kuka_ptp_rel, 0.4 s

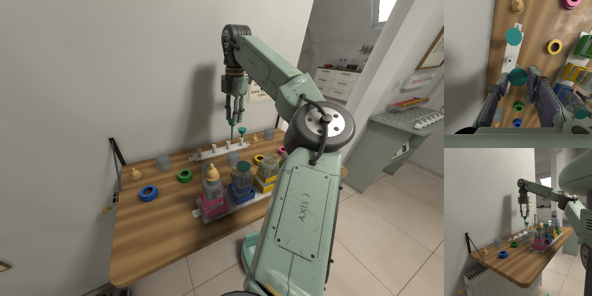R joints 20 121 -80 58 -67 113 79, 775 144 175, 0 0 -100, -55 -84 0, 36. Torso joints 618. Base. Camera 241 26 406, 79 24 -57, 29 -96 0

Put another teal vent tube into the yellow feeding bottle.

PTP_REL {A1 20.03, A2 1.58, A3 12.76, A4 19.04, A5 6.71, A6 0.91, A7 4.95}
GRIP(33.1)
